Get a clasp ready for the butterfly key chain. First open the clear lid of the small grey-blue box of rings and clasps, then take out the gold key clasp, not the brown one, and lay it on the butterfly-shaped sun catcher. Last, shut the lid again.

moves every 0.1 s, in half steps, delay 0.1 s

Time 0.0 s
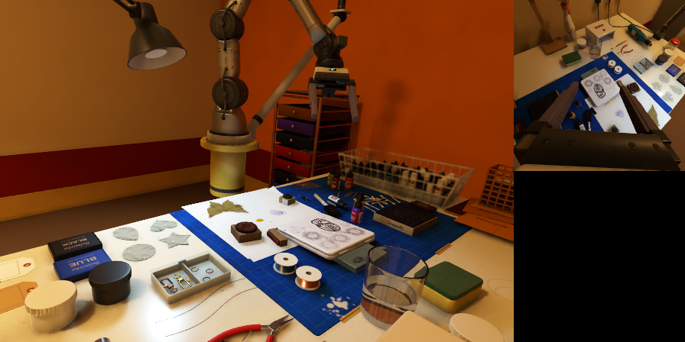C517 R545522431499564424400500501080e497428492

hold
R495504496500502500500
R489508488500504500500
R477516476499508498500
R463526463496514497500
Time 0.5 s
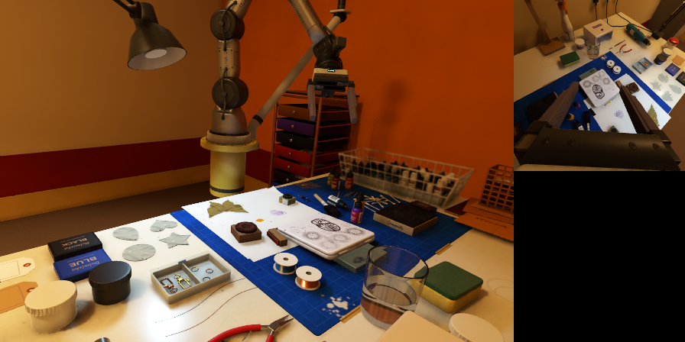C517 R543523429498564424400501503080e498429492

R449536450496518497500
R439542440498522497500
R432548432497526495500
R429550430495526496500
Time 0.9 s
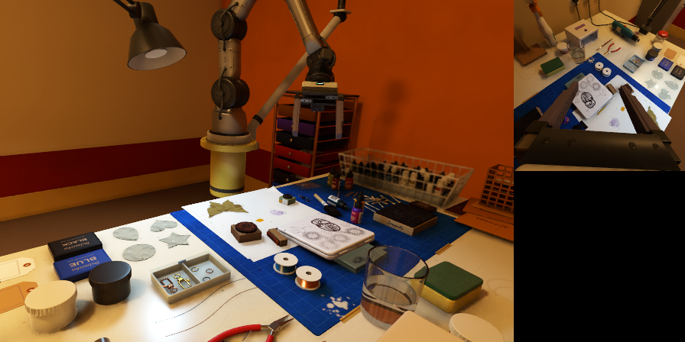C517 R532532417488563423402503518080e502432486

R429548430495526496500
R429548430495526496500
R431550431495526496500
R431550431496526497500
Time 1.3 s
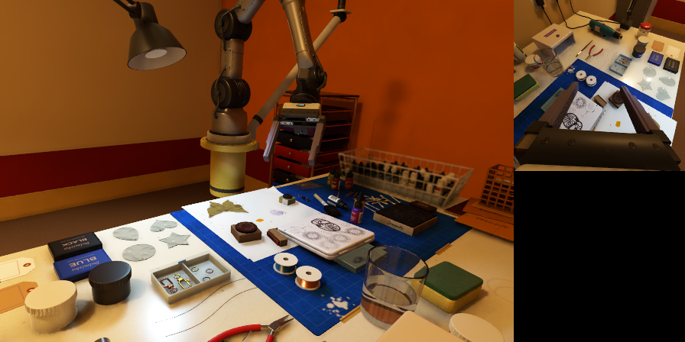C517 R516543402475562425407507537080e507438474

R429550430495528498500
R429548430494528497500
R431548431495526496500
R431550431495526496500
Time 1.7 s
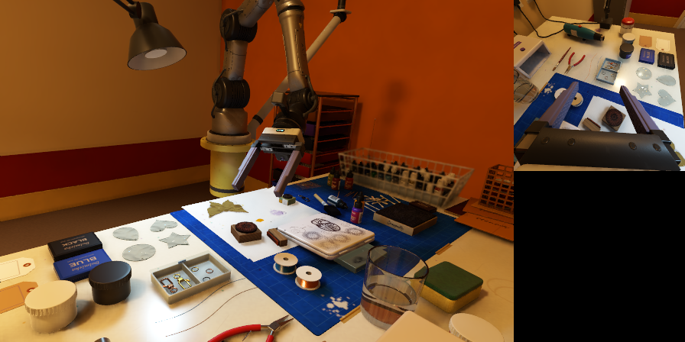C517 R500554387461560430417511555080e509448457

R431548431495526496500
R431548431495524496500
R438544438496522497500
R448536449496520497500
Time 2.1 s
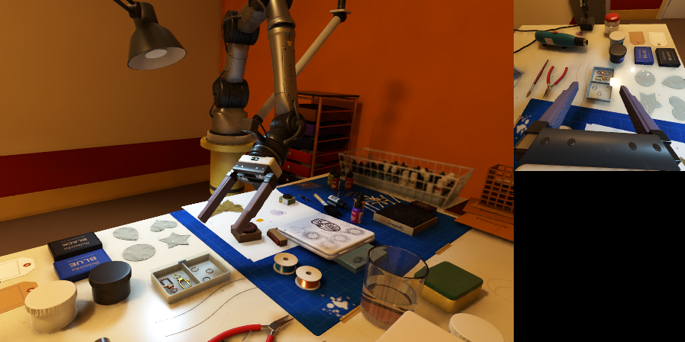C517 R485565372451560437430515570080e505460441

R464526460496514497500
R477516476497508499500
R489508488498504501500
R494504494500502500500
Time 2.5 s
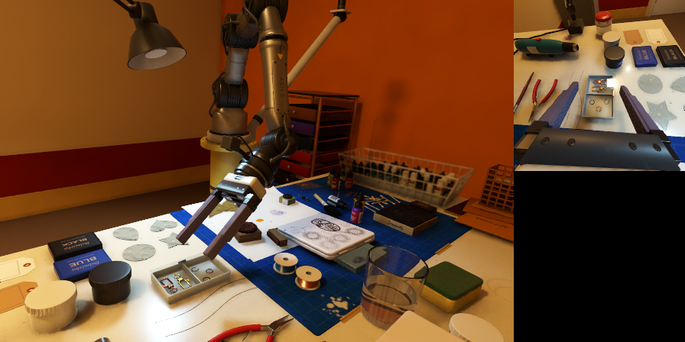C517 R478570364445559441437517576080e502467433

hold
hold
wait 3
R499510498
R498520497
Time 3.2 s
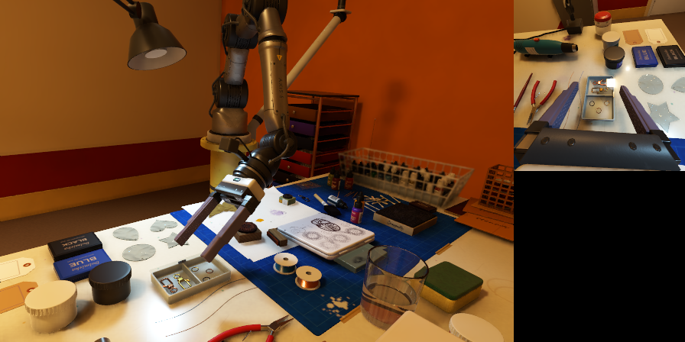C517 R478571364445559441437517576080e502468432

R495526496
R495528496
R498524497
R502520499
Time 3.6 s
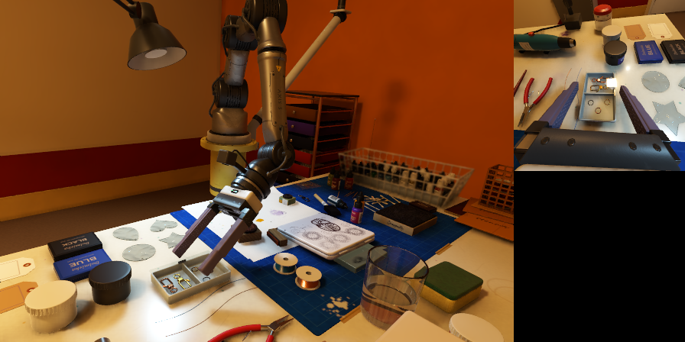C517 R477576363445559441437517576080e502472429

R502514499
R502510499
hold
hold
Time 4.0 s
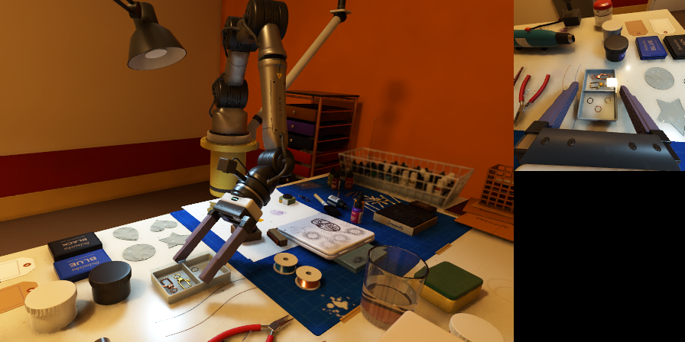C517 R477579363445559441437517576080e503475428

R500500500499500498497
hold
R500500500502500499497
hold
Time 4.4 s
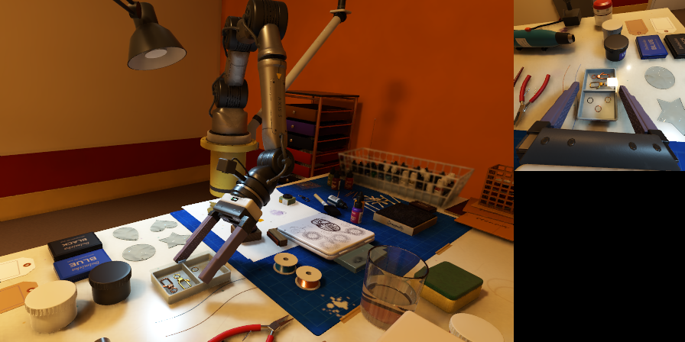C517 R477579363445560441437518576074e503475428

R500500500500500500497
hold
R500500500500500500497
hold
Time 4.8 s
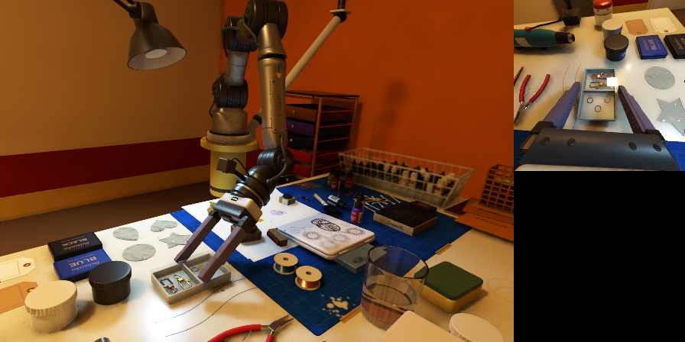C517 R477579363446560441437517576072e503475428

R500500500500500500497
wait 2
R498504501500500500492
R497508504501500502500
R494512506
R493514508504500503500
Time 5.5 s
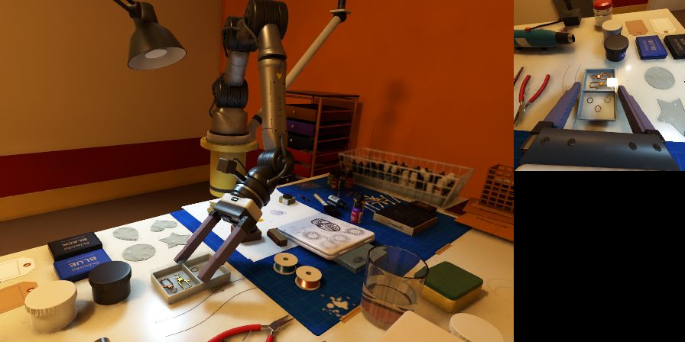C517 R477579363445559441437518576072e503475428

R494514510509500504500
R494512510513500507500
R494510510518500511500
R494508510522502515500
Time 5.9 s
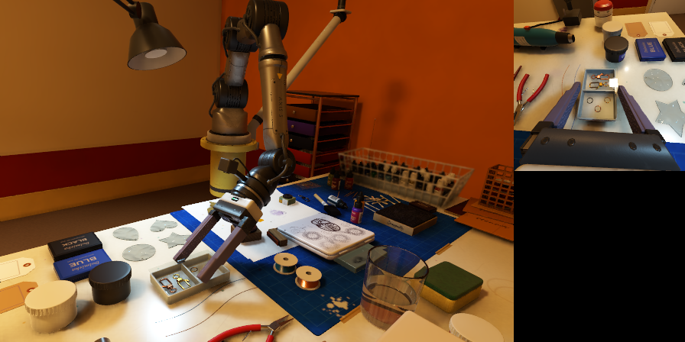C517 R477579363444559442436513576072e503475428

R498504508526502518500
R500498504526500518500
R500494500528500521500
R503492498529500523500
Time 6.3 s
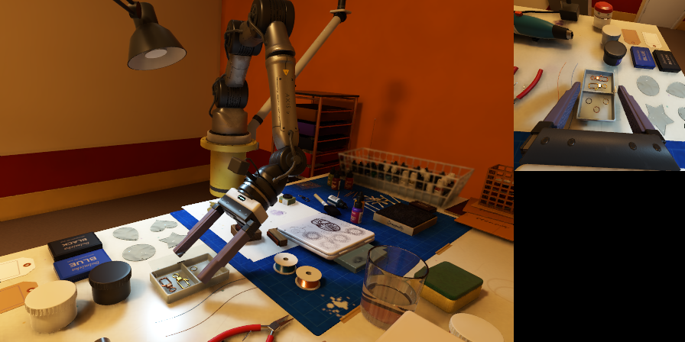C517 R477577363436560453437493577072e505475426

R503492496529500523500
R504492495532498524500
R504492495532498524500
R505494497528500521500
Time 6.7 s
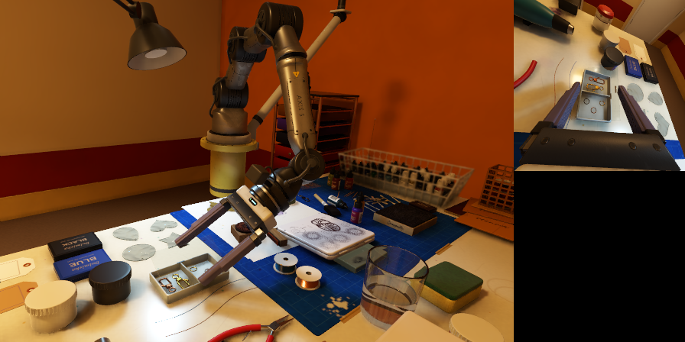C517 R477574362425557466440465572072e509478422

R503496498517500514500
hold
hold
R501502502502500499510
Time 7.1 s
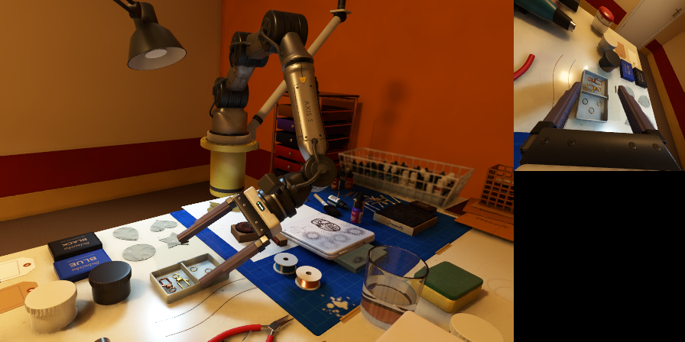C517 R478573362421553471444453568072e512482420

hold
hold
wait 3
R498498497493500495500
R496498493484500488500
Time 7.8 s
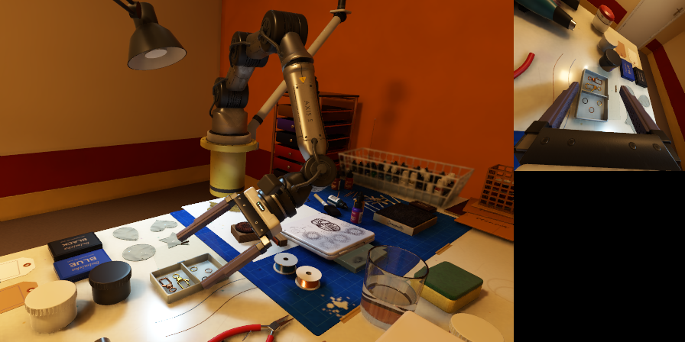C517 R478574362421554472444453568080e512481420

R493496492477500483500
R493496492474502478500
R495496491470502475500
R495496491470500475500
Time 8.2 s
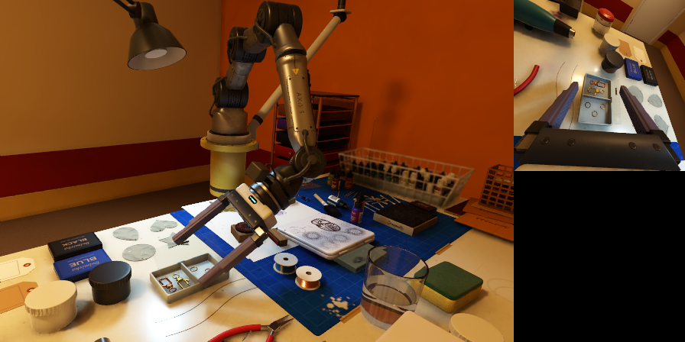C517 R477573360428558463439472574080e508477422

R499496494471500477500
R503496494471500477500
R508492493474500478500
R509484491478500480500
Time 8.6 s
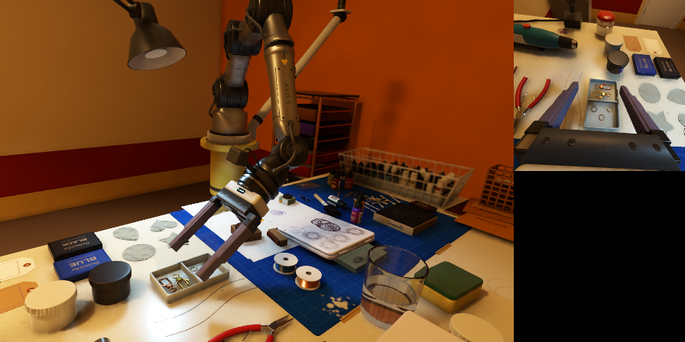C517 R477572359438560450437500578080e504472426

R510474485483500486500
R514466481492500493500
R519466476
R521472472501500502500
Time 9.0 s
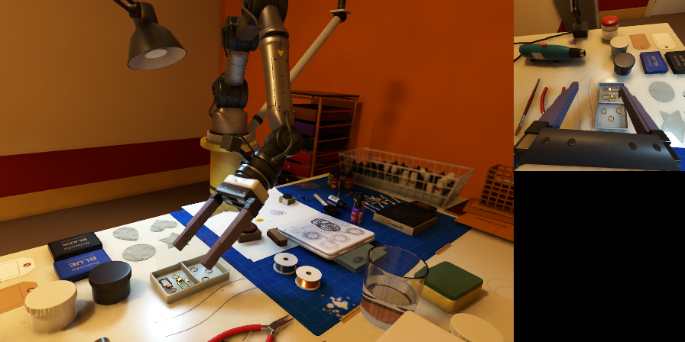C517 R479567356445560442438517576080e502468429

R525480470507500505500
R525488468512500509500
R525498468513500511500
R526506469510500510500
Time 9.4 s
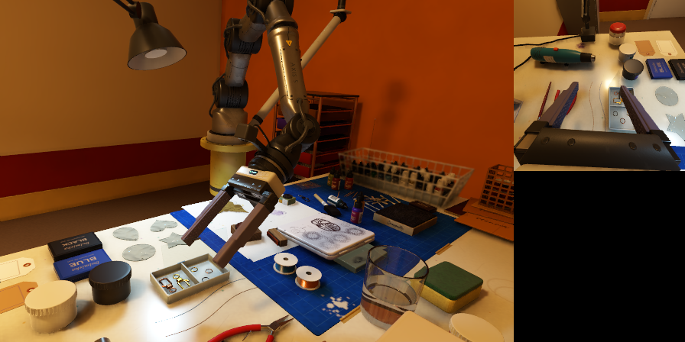C517 R484562349443561445437511577080e505468427

R524510473509500509500
R516510480508500507500
R508506489
hold
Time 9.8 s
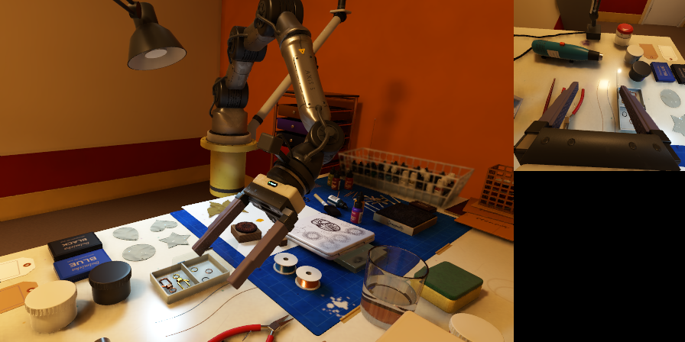C517 R489564343438561450437500578080e509475423

hold
hold
R496486505
R491474512500500500488
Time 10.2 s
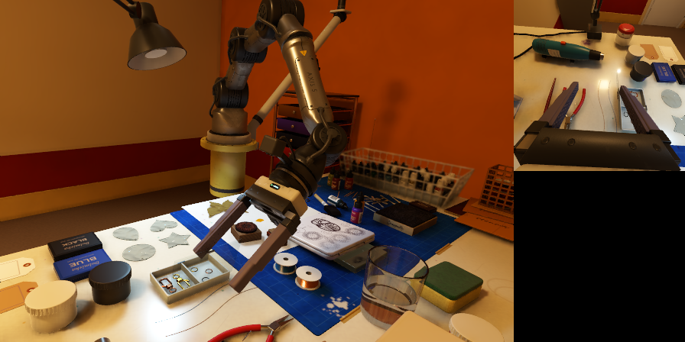C517 R490564343438561450437500578080e510475423

R478466526502498499500
R464466543503496498465
R454476558503492496500
R451490564504490495475
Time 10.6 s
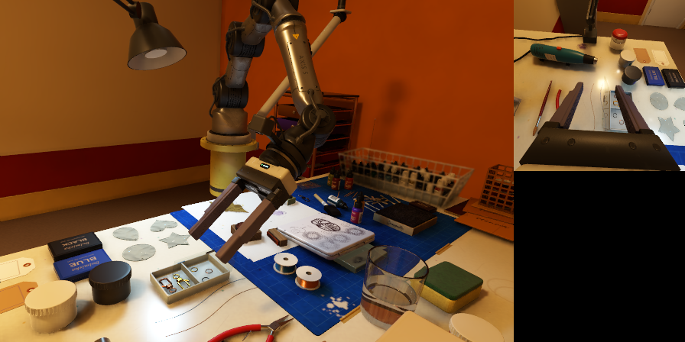C517 R485558348440562450436500577054e506466428

R461510561504492495500
R478530551503496496497
R497554540
R510568531
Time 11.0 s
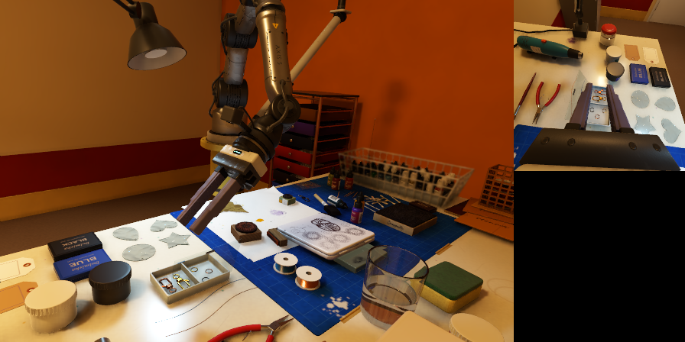C517 R477559361445565447431500573026e500459434

R513558520
R510540513
R506520506
R502508503
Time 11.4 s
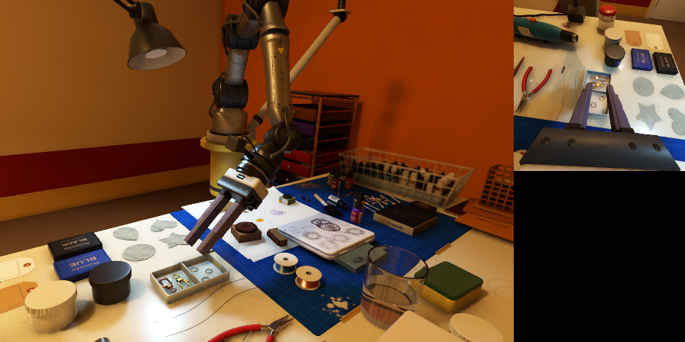C517 R479571366445565448431500573026e503466432

R500502500
R500502500
hold
hold
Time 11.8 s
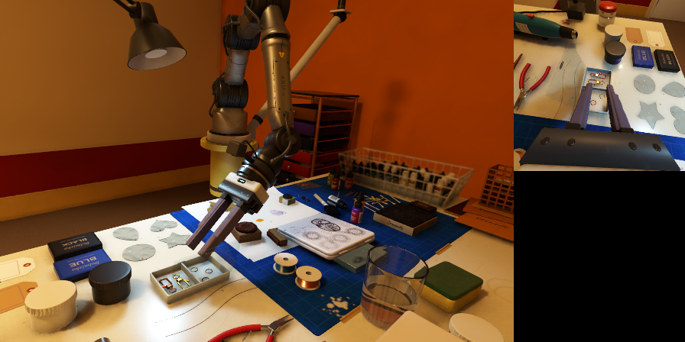C517 R479573367445565448431500573026e503467431

hold
R492506490
R482512480
R476518474
R474520473
R480518481
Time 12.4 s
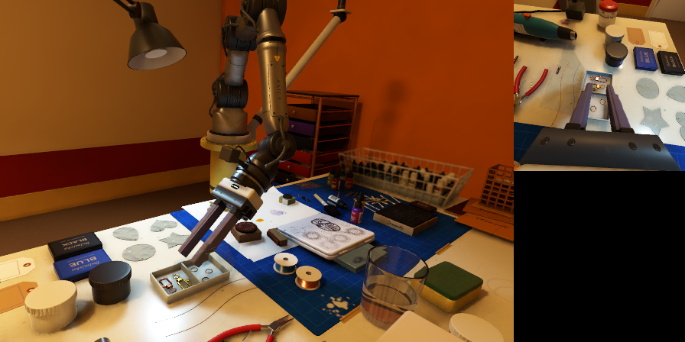C517 R476575363445565448431500573026e501470428

R488518491
R494516497
R496514500
R499512503
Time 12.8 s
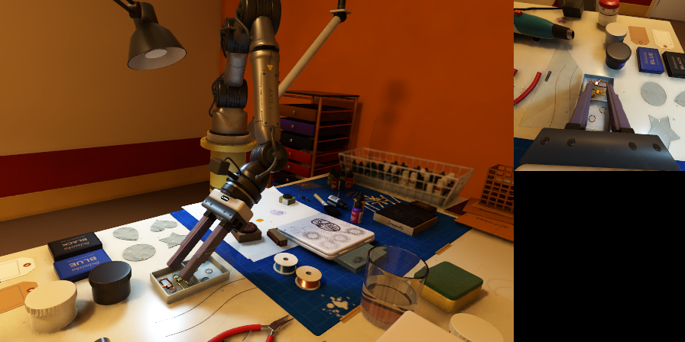C517 R473579360445565448431500573026e499474426

R501510502
hold
hold
R500500500500500500495
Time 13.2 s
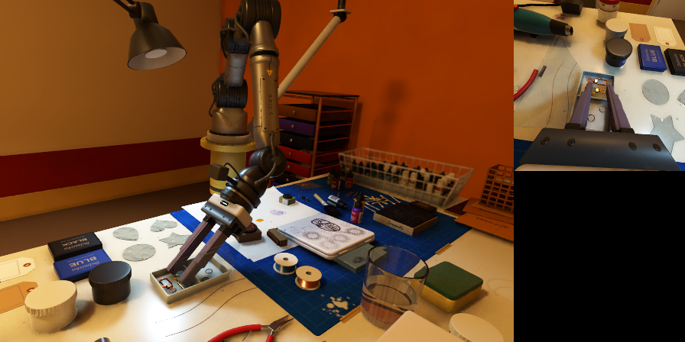C517 R473581361445565448431500573026e499475425

hold
R500500500500500500495
hold
R500500500500500500495
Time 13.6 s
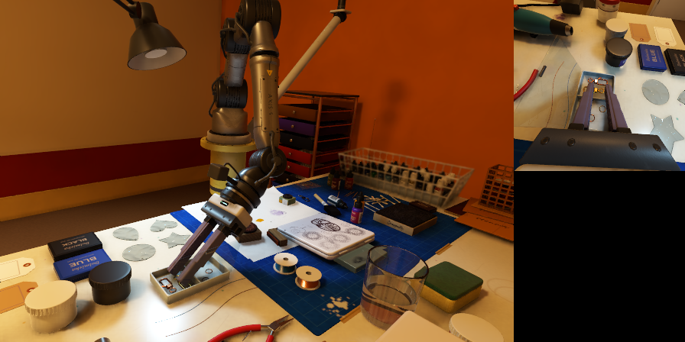C517 R473581361445565448431500573021e499475425

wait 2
R500494500
R500488500
R500476504
R502468515
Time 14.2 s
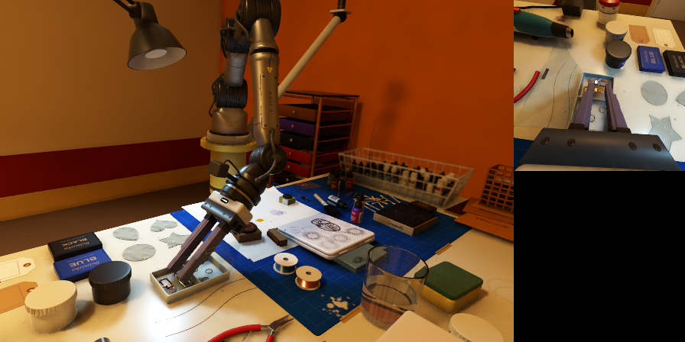C517 R473579361445565448431500573020e499474426

R503464535
R505466554
R507476574500496500500
R510488591501494502500e510466543
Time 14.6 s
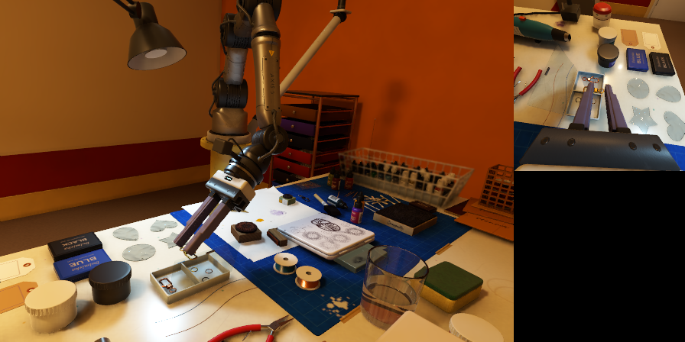C517 R474571370445565447431501572020e499466432

R511496602501494502500e514474542
R511500602500496500500
R511500602500496500500
R512500603500494500500
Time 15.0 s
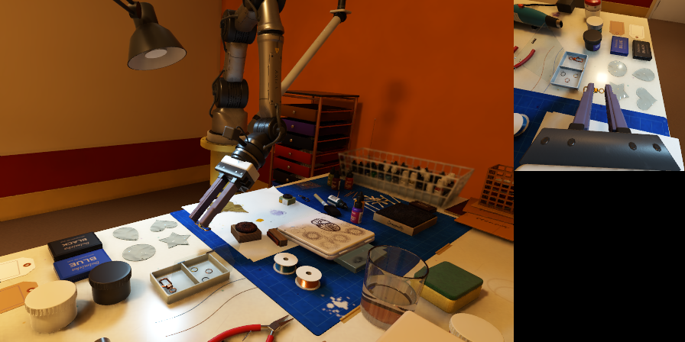C517 R476571392447564444428500569020e502460442

R510500604500494500500
R509500603500496500500
R511500602503496501500
R511502602501494502500
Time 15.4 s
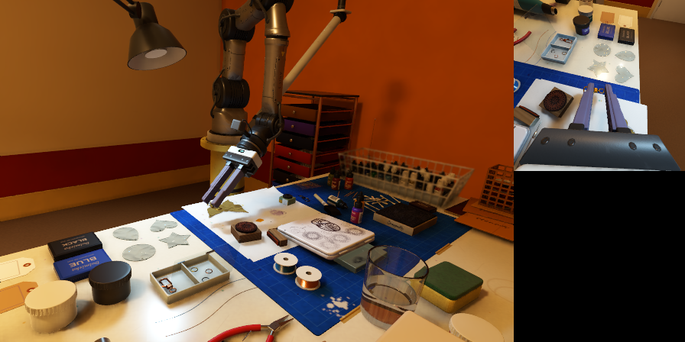C517 R478570415450564442425501566020e507457454

R510510595500496500500
R509516582500498500500
R505516559
R502514536
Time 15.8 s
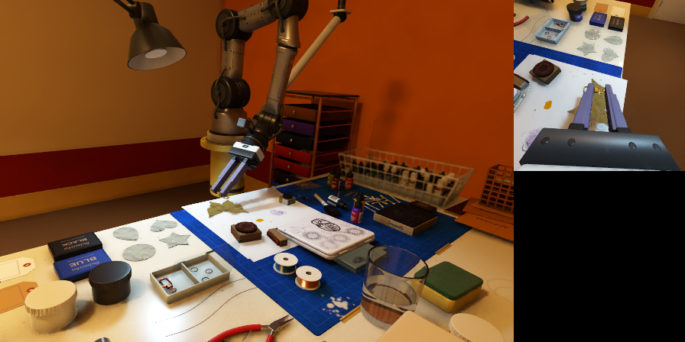C517 R480572434451564440422500563020e516459465

R503510517
R503506505
hold
hold
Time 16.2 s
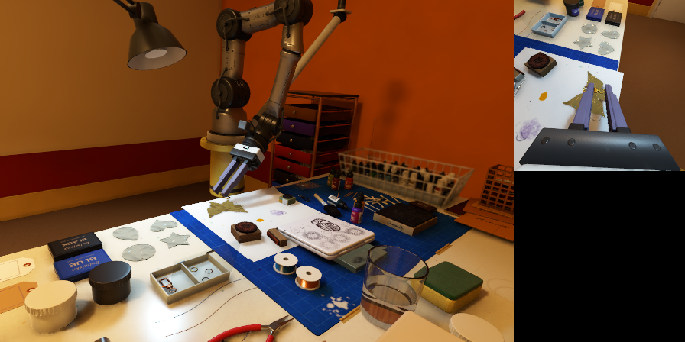C517 R481574438451564440423500563020e520462469

R500500500
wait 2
R500510500
R500522500
R497526499
R499524498
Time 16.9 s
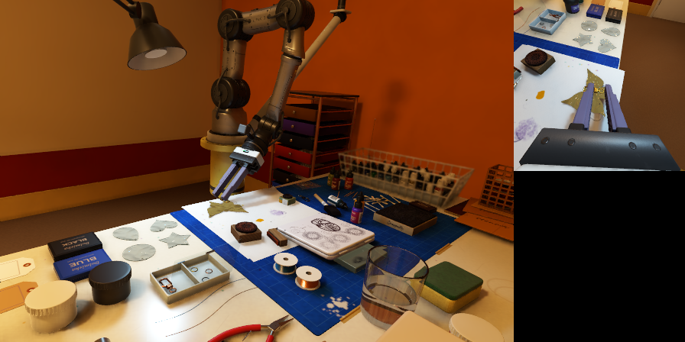C517 R481577438451564440423500563020e521465468

R500518500
R500510500502500499510
R500504500502500499506
R500502500500500500500
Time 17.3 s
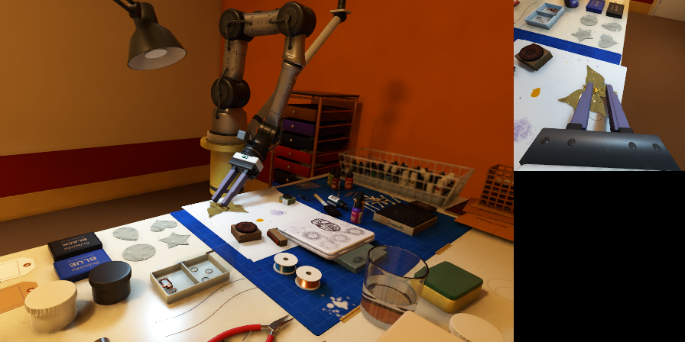C517 R480581437451564441423500563029e522469466

hold
hold
hold
R500494500
R499484498
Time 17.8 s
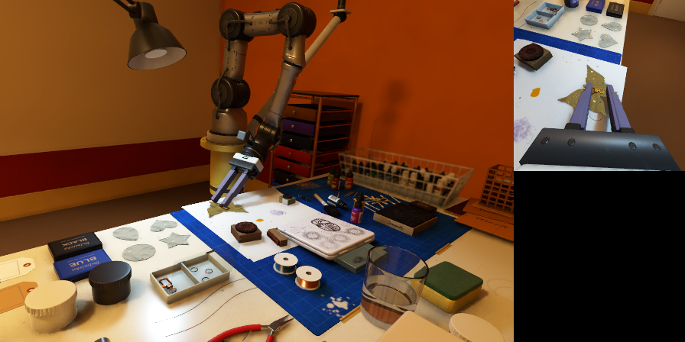C517 R480581437451564441423500563026e522469466

R500470488
R500458475500500500504
R499454453500502500500
R498454430498504501509
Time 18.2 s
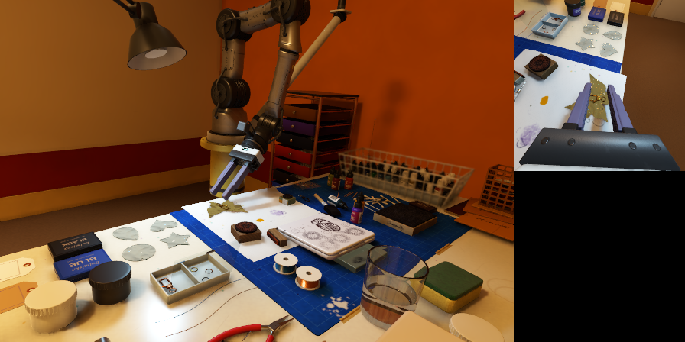C517 R480573433451564441423500563030e518462466

R499464411497506502500
R497474401497508504509
R497478396497508504500
R496478395495508503510
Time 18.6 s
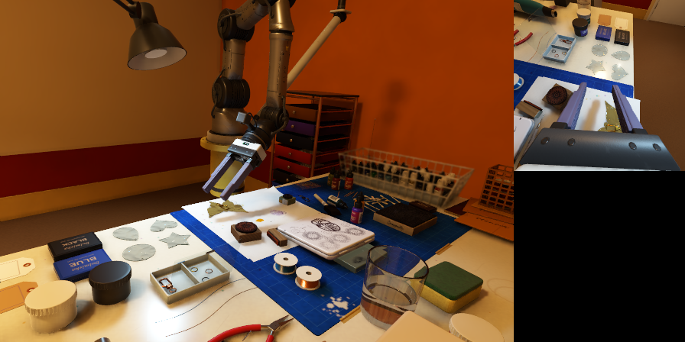C517 R480566413447563443426499567048e509454458

R496478395495508503500
R499478395497508504509
R499478395497508504500
R499480395497508502509
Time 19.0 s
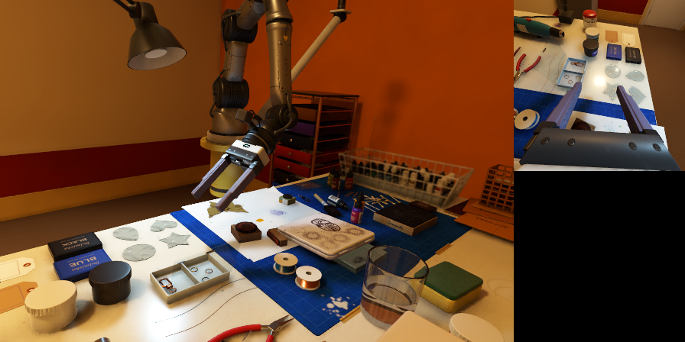C517 R479561390442561445431499572068e505454448

R498480398497508502500
R499480404497508502503
R498484428497506502500
R499490453497504502500
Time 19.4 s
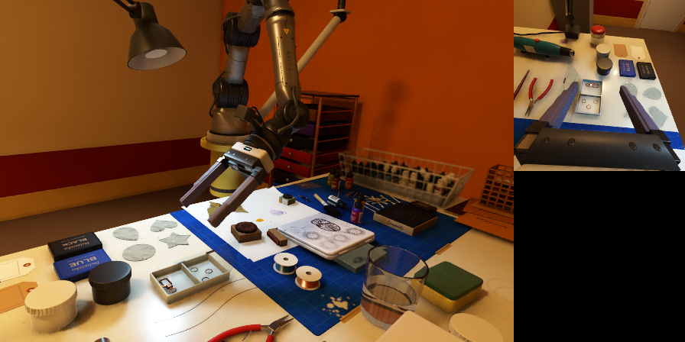C517 R479557369438559448436500577080e504458438

R500496475498502501500
R501498490
hold
R500500500
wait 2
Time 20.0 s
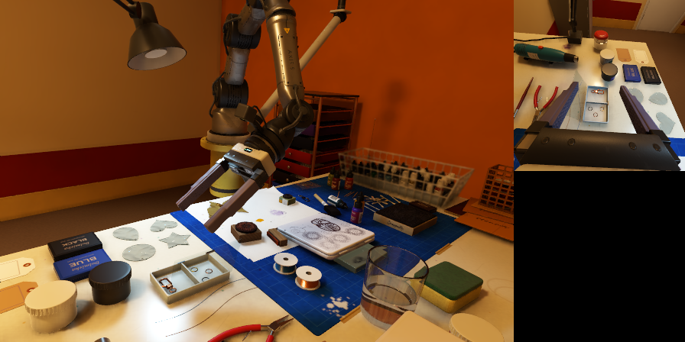C517 R478556364437558448437500577080e504459435

hold
R507500484
R514502467
R515510462
R514518467
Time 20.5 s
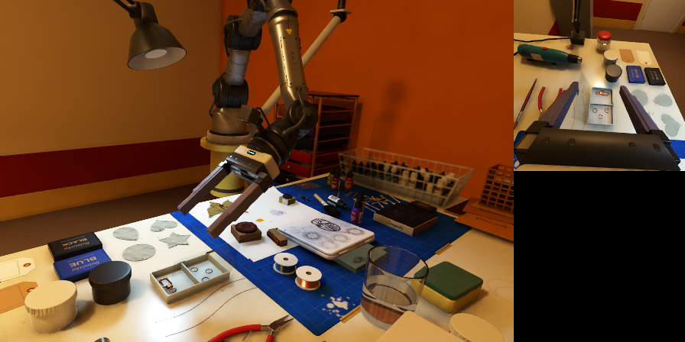C517 R480556359437558448437500577080e505461433

R502522487
R489522509
R480514525
R476506532
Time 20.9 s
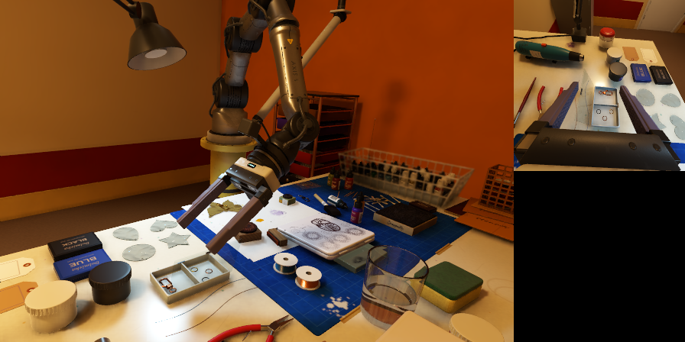C517 R480561358437558448437500577080e505465430

R473506533
R471510534
R473518533
R473524533
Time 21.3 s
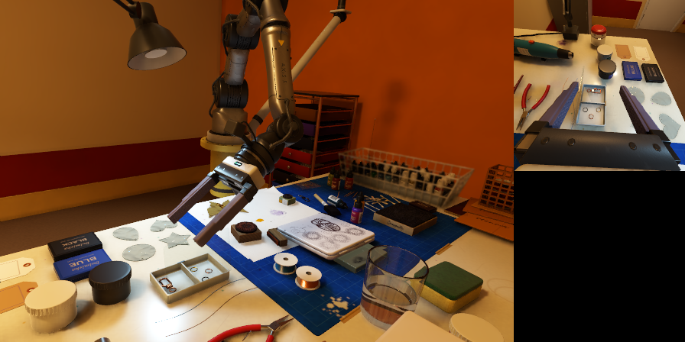C517 R474563365437558448437500577080e502463432

R475530532
R477536529
R481540524
R486542517
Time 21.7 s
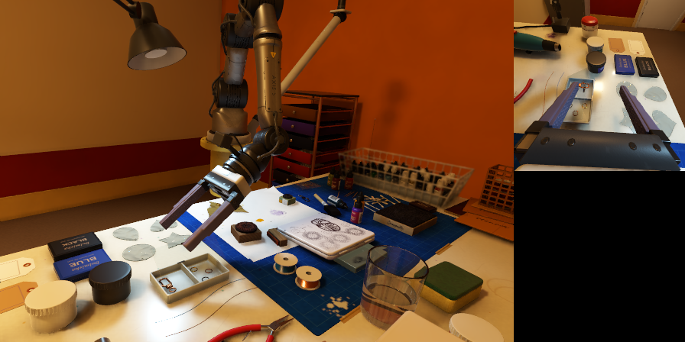C517 R469570372437558448437500577080e500466432

R492536511
R495528507
R498516501
hold
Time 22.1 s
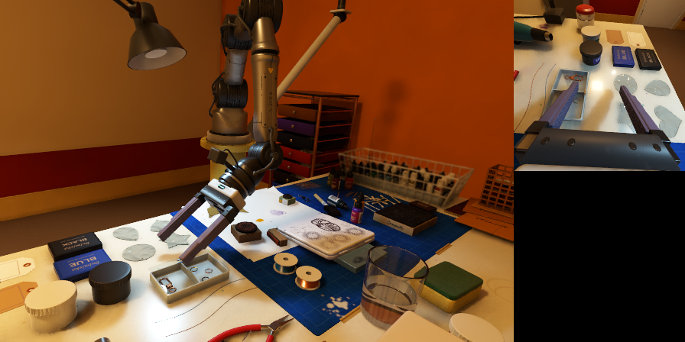C517 R467577374437558448437500577080e500471430

hold
hold
R500492500
R504482500
R521466500
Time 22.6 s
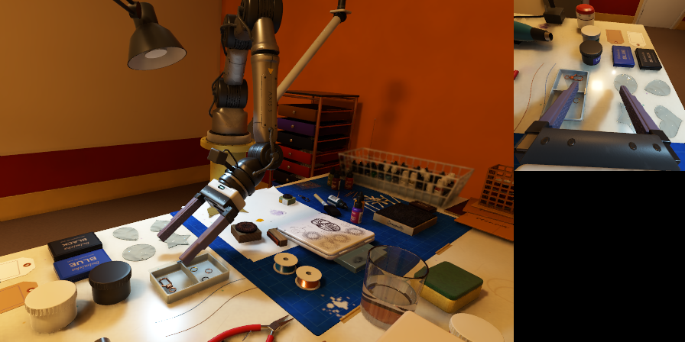C517 R467576374437558448437500577080e500472430

R541454500
R561450498
R571456499
R557466500
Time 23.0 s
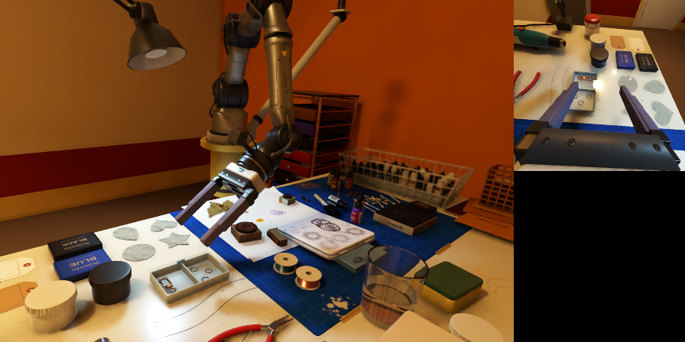C517 R477567374437558448437500577080e504465434

R537478500
R518490499
R506496499
hold
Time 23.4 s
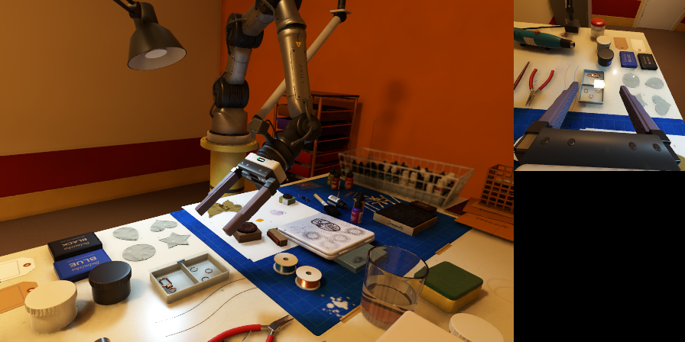C517 R484562374437558448437500577080e509462437

R502500499
hold
hold
hold
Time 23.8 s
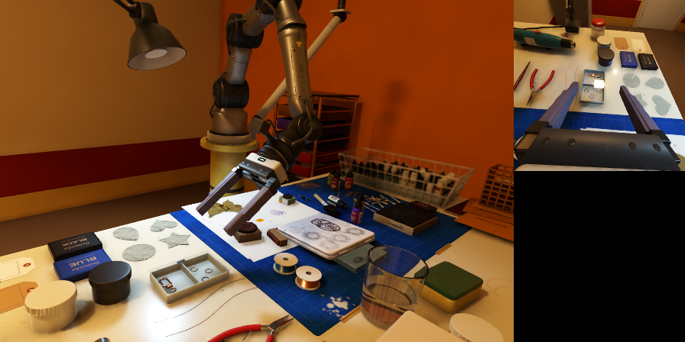C517 R485562374437558448437500577080e509462437

hold
hold
hold
hold
